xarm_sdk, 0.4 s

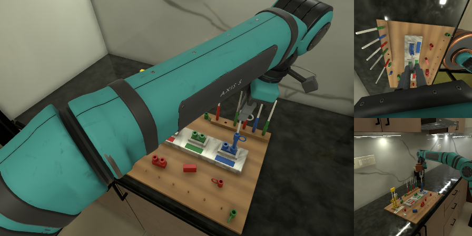R 670 -443 216, 0 21 -98, -100 -3 0, 14. Camera 286 -381 587, 66 19 -72, 22 -97 -6
arm.set_servo_cartesian([670.3, -443.2, 216.3, -179.8, 12.3, -88.1])
arm.set_gripper_position(105)

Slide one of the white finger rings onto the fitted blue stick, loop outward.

arm.set_servo_cartesian([670.4, -442.3, 164.0, -179.7, 12.2, -88.2])
arm.set_gripper_position(0)
